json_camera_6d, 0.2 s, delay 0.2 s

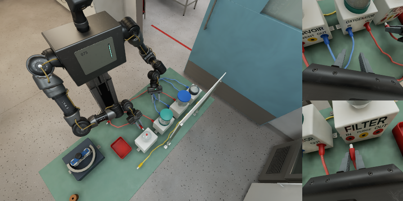R -83 196 1071, 41 78 47, -69 60 -39, 16. L 38 2 1135, 9 91 40, -97 17 -16, 40. Base. Camera 1077, 6 -50 -87
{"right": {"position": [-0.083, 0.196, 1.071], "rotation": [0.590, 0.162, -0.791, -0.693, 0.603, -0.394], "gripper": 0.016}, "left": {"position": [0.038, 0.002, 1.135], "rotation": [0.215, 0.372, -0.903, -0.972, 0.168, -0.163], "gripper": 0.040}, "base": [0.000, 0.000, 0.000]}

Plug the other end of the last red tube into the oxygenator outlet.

{"right": {"position": [-0.078, 0.200, 1.067], "rotation": [0.590, 0.161, -0.791, -0.693, 0.603, -0.394], "gripper": 0.000}, "left": {"position": [0.038, 0.002, 1.135], "rotation": [0.216, 0.373, -0.903, -0.972, 0.168, -0.163], "gripper": 0.040}, "base": [0.000, 0.000, 0.000]}
